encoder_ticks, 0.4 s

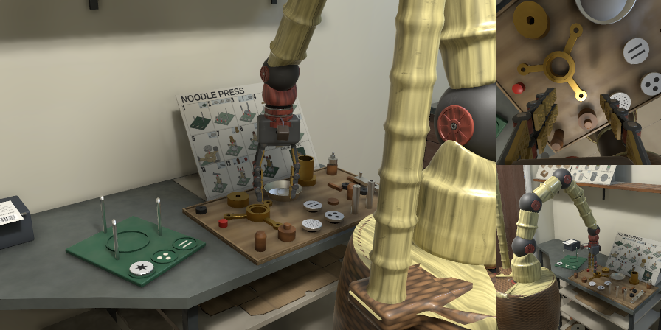R joints -6 16 35 100 1 29 23, 529 53 898, -1 1 -100, -31 -95 -1, 66. Torso joints 261. Base. Camera -429 566 1372, 85 -39 -35, -41 -91 1
1983,2225,2446,3186,2061,2383,2306,66,261,0,0,2048

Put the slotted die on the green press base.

2105,2249,2431,3148,2044,2411,2198,66,261,0,0,2048
